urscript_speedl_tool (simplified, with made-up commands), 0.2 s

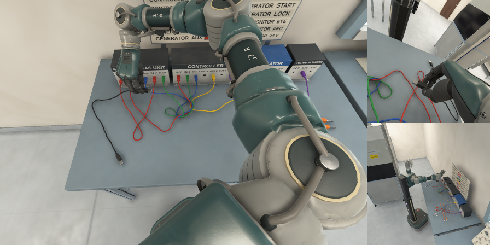R -160 486 420, 9 99 -8, -24 -6 -97, 7, tips 15 34 125, 24 58 126, 6 55 126, -10 43 56, -22 42 51. Base. Head -37 60. Camera 1443, 0 87 49, 100 0 0

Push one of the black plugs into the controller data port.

speedl(in_tool([0.158, -0.156, 0.002, 0.14, 0.08, -1.15]), a=5)
rq_move(255)
set_thumb([0.000, 0.000, 0.000])
set_index([0.000, 0.000, 0.000])
set_middle([0.000, 0.000, 0.000])
set_ring([0.000, 0.000, 0.000])
set_little([0.000, 0.000, 0.000])
set_base([0.000, 0.000, 0.00])
set_head([0.00, 0.00])
